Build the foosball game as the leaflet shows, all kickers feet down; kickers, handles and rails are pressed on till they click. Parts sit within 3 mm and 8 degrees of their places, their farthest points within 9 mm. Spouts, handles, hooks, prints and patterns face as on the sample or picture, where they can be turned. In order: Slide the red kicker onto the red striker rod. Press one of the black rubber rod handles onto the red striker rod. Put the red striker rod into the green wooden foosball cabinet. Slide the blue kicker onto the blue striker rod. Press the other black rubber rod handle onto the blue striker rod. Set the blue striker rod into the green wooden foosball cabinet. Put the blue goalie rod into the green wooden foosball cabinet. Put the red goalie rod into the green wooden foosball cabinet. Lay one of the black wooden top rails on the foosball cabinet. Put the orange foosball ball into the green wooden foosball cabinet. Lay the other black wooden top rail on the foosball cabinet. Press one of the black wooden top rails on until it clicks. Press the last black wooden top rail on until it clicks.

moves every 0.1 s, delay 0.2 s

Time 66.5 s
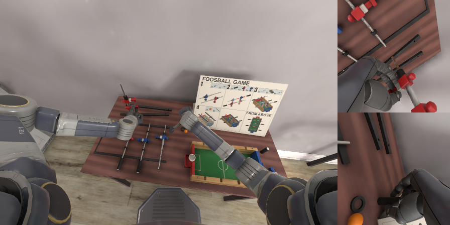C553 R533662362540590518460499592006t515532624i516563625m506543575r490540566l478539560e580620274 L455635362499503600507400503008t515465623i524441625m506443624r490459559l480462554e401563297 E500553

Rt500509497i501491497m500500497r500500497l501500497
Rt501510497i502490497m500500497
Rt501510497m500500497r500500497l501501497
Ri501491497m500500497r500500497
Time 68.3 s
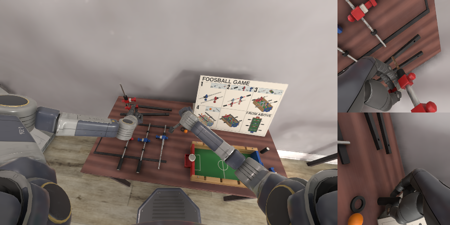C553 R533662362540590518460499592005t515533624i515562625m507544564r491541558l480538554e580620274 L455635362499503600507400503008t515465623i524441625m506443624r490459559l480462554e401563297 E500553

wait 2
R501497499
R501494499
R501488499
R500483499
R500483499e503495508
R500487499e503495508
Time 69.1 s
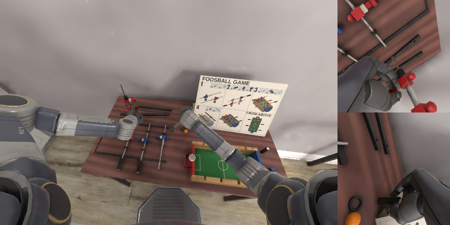C553 R533660362540590518460500592005t515533624i515562625m507544564r491541558l480538554e580620274 L455635362499503600507400503008t515465623i524441625m506443624r490459559l480462554e401563297 E500553

R501493499
hold
hold
hold
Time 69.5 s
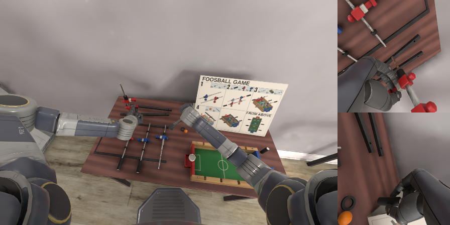C553 R533654362540590518460500592005t515533624i515562625m507544564r491541558l480538554e581618276 L455635362499503600507400503008t515465623i524441625m506443624r490459559l480462554e401563297 E500553

R496494499500499500500
R492487499500498499500
R487478498501495499500
R481470498501493499500 L501499499
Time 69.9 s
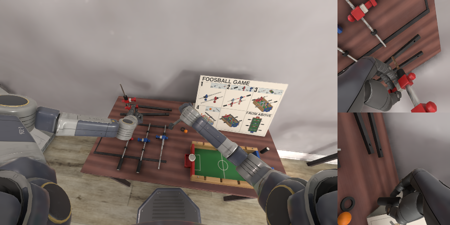C553 R532652362540590518459500591005t515533624i515562625m507544564r491541558l480538554e581618277 L455635362499503600507400503008t515465623i524441625m506443624r490459559l480462554e401563297 E500553

R477462498500491499500 L505500498501498500500
R474456498500490500500e497481529 L510502498503497500500
R473454499500490500500 L518505498504495499500
R474453499500490500500 L527507498505493498500
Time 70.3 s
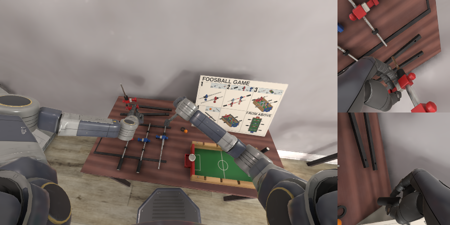C553 R523638361539589523449500586005t515533624i515562625m507544564r491541558l480538554e580614284 L456635362497502600507400502008t515465623i524441625m506443624r490459559l480462554e402564297 E500553

R474453499500489500500 L537507499504492498500
R474453500500489500500 L543508500501491498500
R473454500500489501500e487472527 L545508502497491499500
R472455500500489501500e486471525 L544507504495491501500
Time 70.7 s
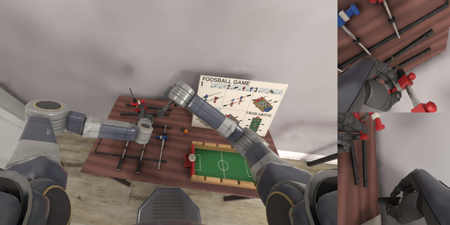C553 R511617361535589530435500576005t515533624i515562625m507544564r491541558l480538554e576604297 L469638362487496599505400497008t515465623i524441625m506443624r490459559l480462554e413575303 E500553

R471457500500489501500e483471522 L537508504495493501500
R468459500500488501500 L528511502495496501500
R467467500500487501500 L517512502497498501500
R468476500500488501500 L509513501499499500500
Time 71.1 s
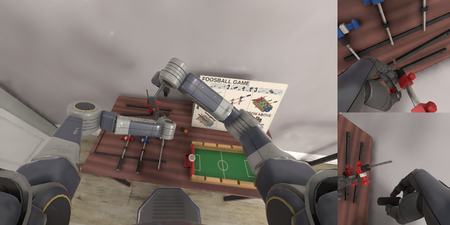C553 R497598362528589535423499564005t515533624i515562625m507544564r491541558l480538554e569592308 L486643364475503597505400504008t515465623i524441625m506443624r490459559l480462554e433584309 E500553

R475487500500491501500 L503510500
R482496500501493501500 L501506499500500500500
R491503500501496501500 L500503499
R497505499
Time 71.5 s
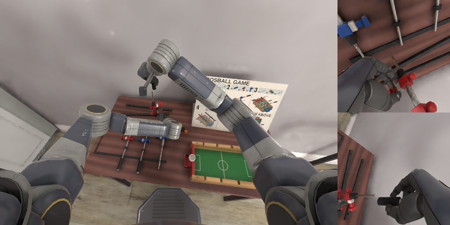C553 R485590363521590539414498551005t515533624i515562625m507544564r491541558l480538554e561584313 L490648365473505596506400506008t515465623i524441625m506443624r490459559l480462554e441587309 E500553

R500504499
hold
hold
hold
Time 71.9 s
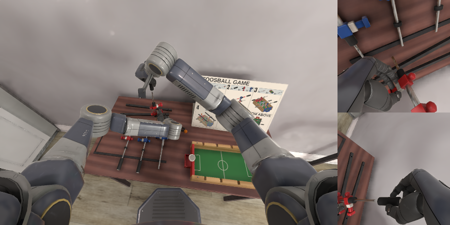C553 R483591363520590540413498549005t515533624i515562625m507544564r491541558l480538554e560584312 L490649365473505596506400506008t515465623i524441625m506443624r490459559l480462554e441587309 E500553

R500501498 L500500499
R500503498 L500501499
R500505499500499500500 L500502499
R500506499 L500502499
R500505499499500500500 L500502499
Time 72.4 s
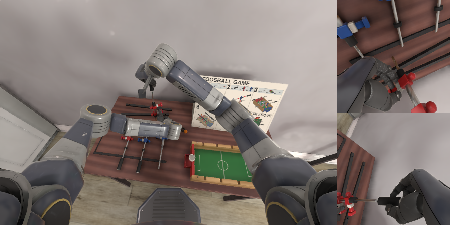C553 R483592363520590540413497549005t515533624i515562625m507544564r491541558l480538554e560585312 L490650365473505596506400506008t515465623i524441625m506443624r490459559l480462554e441587309 E500553

R500503499
hold
R500500498
hold
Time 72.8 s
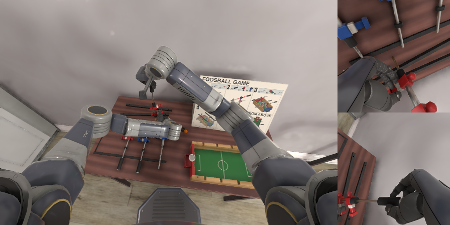C553 R483595363519590539413498548005t515533624i515562625m507544564r491541558l480538554e560586312 L490650365473505596506400506008t515465623i524441625m506443624r490459559l480462554e441588309 E500553

hold
R501500499
R501501500
R500503500500500501500
R500504499
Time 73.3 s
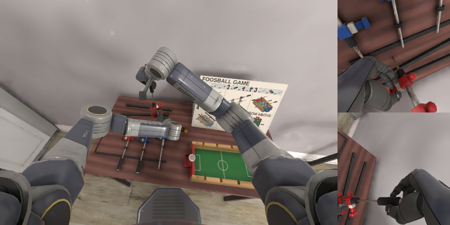C553 R483595363519590539413498548005t515533624i515562625m507544564r491541558l480538554e560587312 L490650365473505596506400506008t515465623i524441625m506443624r490459559l480462554e441588309 E500553

R501505499
R500505499
R500504499
R500502498
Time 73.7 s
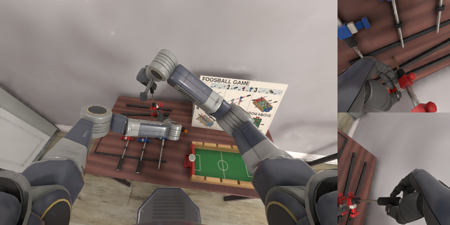C553 R483597363519590539413497548005t515533624i515562625m507544564r491541558l480538554e561588311 L489650365473505596506400506008t515465623i524441625m506443624r490459559l480462554e441588309 E500553

R500501498
hold
hold
hold
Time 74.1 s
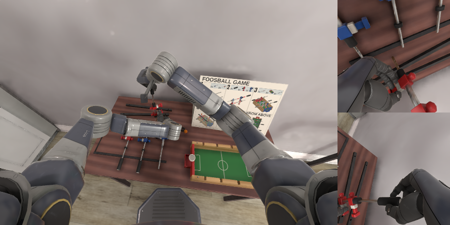C553 R483598363519590539413497548005t515533624i515562625m507544564r491541558l480538554e561589310 L489650365473505596506400506008t515465623i524441625m506443624r490459559l480462554e441588309 E500553

R500502499
R500505499
R501508499
R501510499
R500508499e504503499
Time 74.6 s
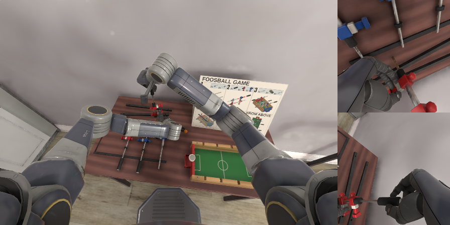C553 R483600363519590539413497548005t515533624i515562625m507544564r491541558l480538554e561590310 L489650365473505596506400506008t515465623i524441625m506443624r490459559l480462554e441588309 E500553

R500506499 Le501498502
hold
hold
R500503499
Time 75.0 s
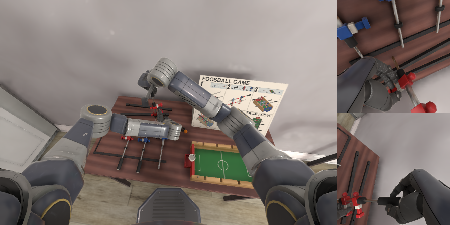C553 R483603363519590539413497548005t515533624i515562625m507544564r491541558l480538554e562591309 L489650365473505596506400506008t515465623i524441625m506443624r490459559l480462554e441587309 E500553

R500505499
R501507499
R501509499
R501512499
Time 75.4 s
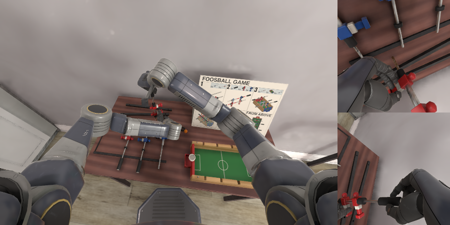C553 R483603363518590539413497548004t514533623i515562625m507544564r491541558l480538554e562591309 L489650365473505596506400506008t515465623i524441625m506443624r490459559l480462554e441587309 E500553

R501514499
R501512499
R501512499i501494499l500500501
R501512499499500499500i501494498
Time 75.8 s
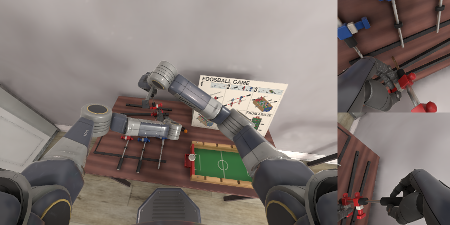C553 R483605364518590540413496548004t513534623i516561624m507544563r491541558l480538554e563592309 L489650365473505596506400506008t515465623i524441625m506443624r490459559l480462554e441587310 E500553

hold
R502507500i501494498
R502503500
R501500499i501495499m500500501
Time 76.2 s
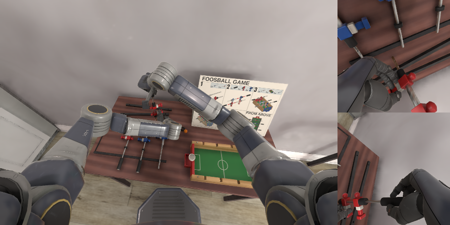C553 R482605364518590541412496548004t513533623i516561624m507544563r491541558l479538554e563593309 L489650366473505596506400506008t515465623i524441625m506443624r490459559l480462554e441587310 E500553

R500498499
R500496498
R500495498t502508498i501493498
Rt501507498
